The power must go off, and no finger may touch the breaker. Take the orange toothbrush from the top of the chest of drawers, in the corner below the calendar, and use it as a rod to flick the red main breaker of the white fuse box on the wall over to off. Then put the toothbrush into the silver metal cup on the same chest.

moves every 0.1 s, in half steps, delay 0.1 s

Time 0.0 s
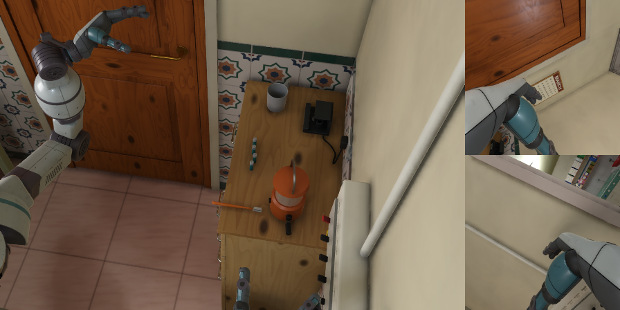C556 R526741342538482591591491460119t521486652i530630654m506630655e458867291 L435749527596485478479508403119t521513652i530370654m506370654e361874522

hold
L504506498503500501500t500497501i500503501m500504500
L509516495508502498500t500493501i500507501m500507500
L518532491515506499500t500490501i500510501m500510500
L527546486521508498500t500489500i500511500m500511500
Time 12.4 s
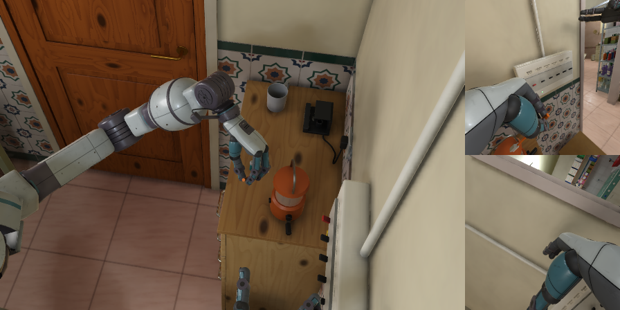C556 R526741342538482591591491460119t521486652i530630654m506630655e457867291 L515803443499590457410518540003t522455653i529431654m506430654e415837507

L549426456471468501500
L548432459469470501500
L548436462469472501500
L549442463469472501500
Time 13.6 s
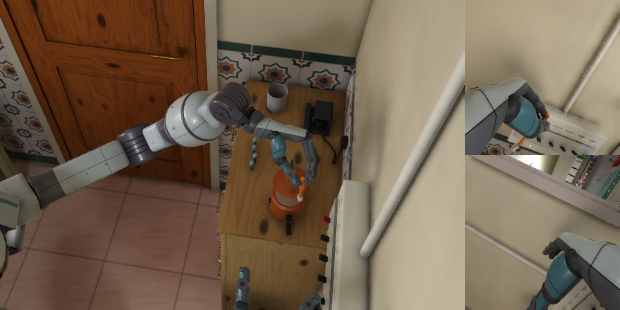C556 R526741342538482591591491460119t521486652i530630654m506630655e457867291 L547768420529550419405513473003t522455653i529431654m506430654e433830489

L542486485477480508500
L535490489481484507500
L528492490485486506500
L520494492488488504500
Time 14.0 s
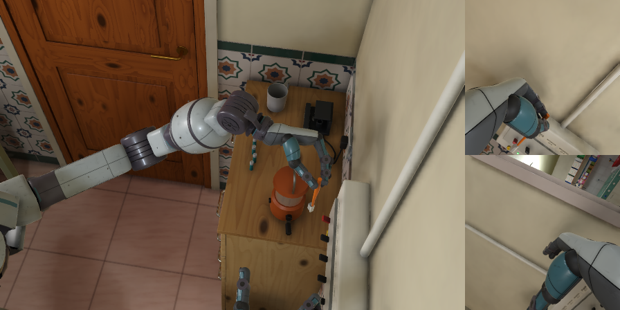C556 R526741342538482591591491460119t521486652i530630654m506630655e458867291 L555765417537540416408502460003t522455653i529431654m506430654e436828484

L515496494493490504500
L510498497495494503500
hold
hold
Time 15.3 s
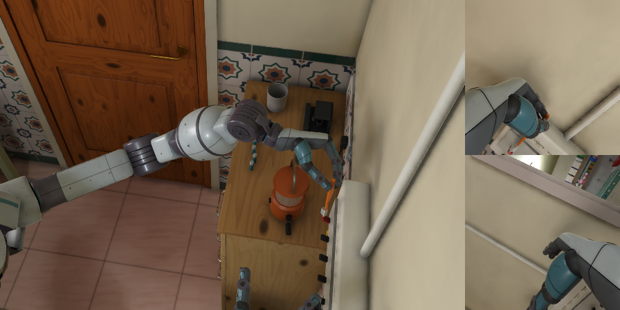C556 R526742343538482591591491460119t521486652i530630654m506630655e458867291 L563768419543534416411501455003t522455653i529431654m506430654e438832481

L494518501498500496500
L491518500499500494500
L489522501499500494500
L489526501499500494500
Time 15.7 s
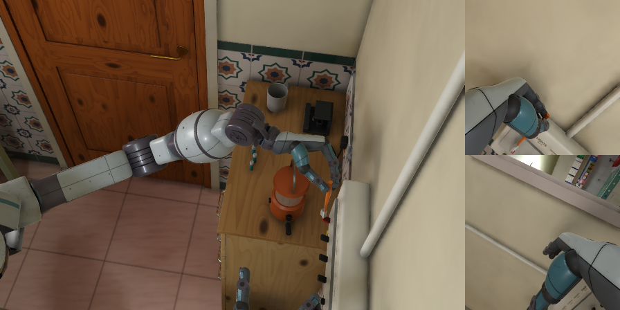C556 R526741342538482591591491460119t521486652i530630654m506630655e458867291 L562772419544532416411504455003t522455653i529431655m506430654e436836482

L495532503500500496500
L496536502500500496500
L496528502499500494500
L493522499499500494500
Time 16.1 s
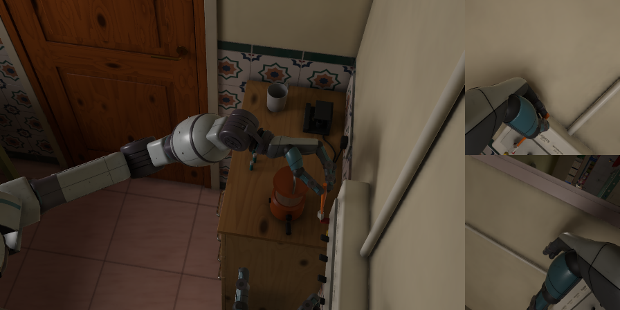C556 R526742342538482591591491460119t521486652i530630654m506630655e458867291 L559776420546530416411509455003t522455653i529431654m506430654e434842484

L495512498
hold
hold
hold
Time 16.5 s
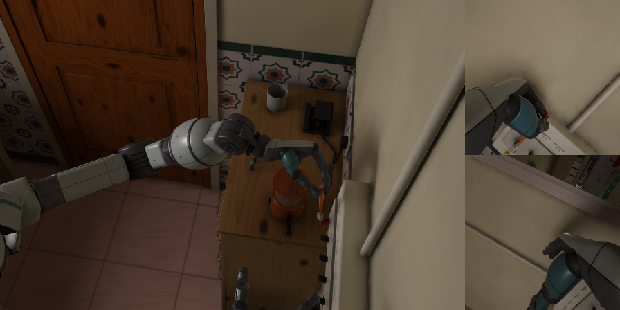C556 R525741342538482591591491460119t521486652i530630654m506630655e458867291 L558778420547528416412511454003t522455653i529431654m506430654e432846485

hold
L494502510
L483498524e483498524
L476494549501496502500e474496536
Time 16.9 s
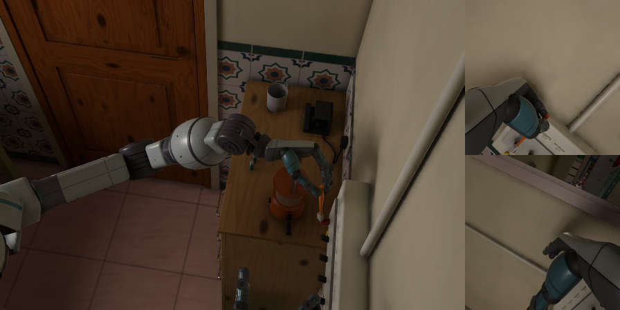C556 R526741342538482591591491460119t521486652i530630654m506630655e458867291 L557778420547528416412511454003t522455653i529431654m506430654e432846486

L471488569501492502500e469494544
L468488589501490502500e462494549
L469492604503488501500
L472494614504488503500
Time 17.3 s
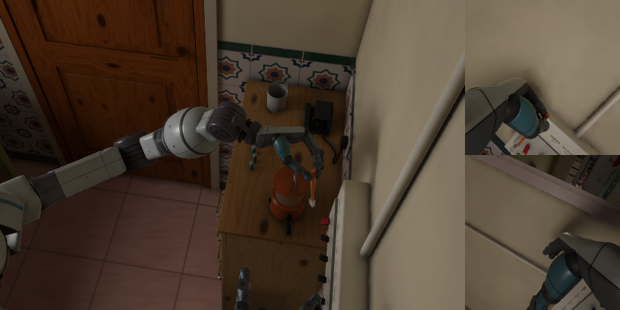C556 R526741342538482591591491460119t521486652i530630654m506630655e458867291 L552776432550529418414510450003t522455653i529431654m506430654e426845494

L477498616504488503500
L480498617502488504500
L482498616504486503500e455488544
L482498616504486503500e457486543
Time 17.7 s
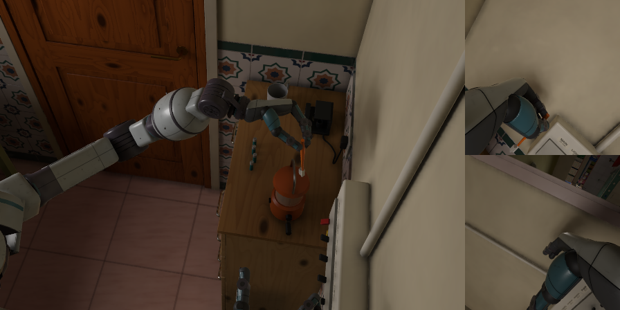C556 R526741342538482591591491460119t521486652i530630654m506630655e458867291 L548776456557531424418510443003t522455653i529431654m506430654e417844504

L485500614504486503500e459486537
L490506616502486504500e465490532
L493502616504484503500e466486529
L493510616504484503500
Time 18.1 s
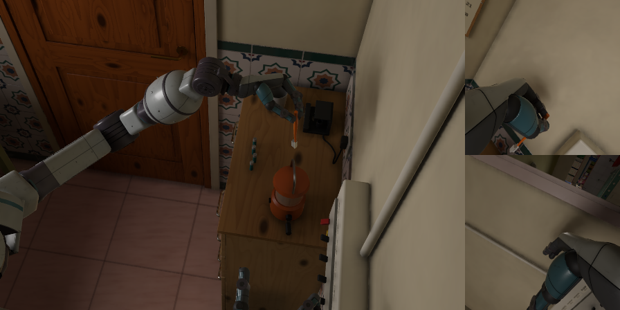C556 R526741342538482591591491460119t521486652i530630654m506630655e458866291 L545775479563534430424510436003t522455653i529431654m506430654e409842511

L493506616504484503500
L495512615504484503500
L497514615504484503500
L498516614504484503500
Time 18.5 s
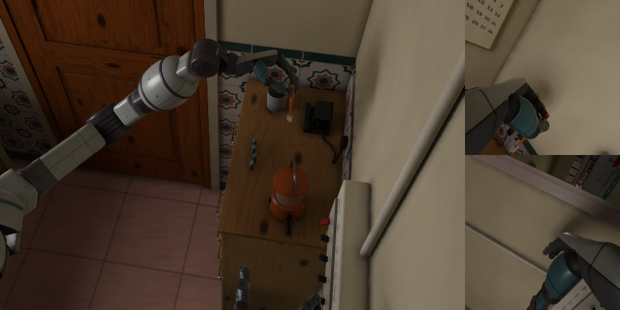C556 R526741342538482591591491460119t521486652i530630654m506630655e458867291 L544777503569536438431510429003t522455653i529431654m506430654e403840516

L499516615504482503500e480484517
L500520613504482503500
L500526613504482503500
L501532610505480504500
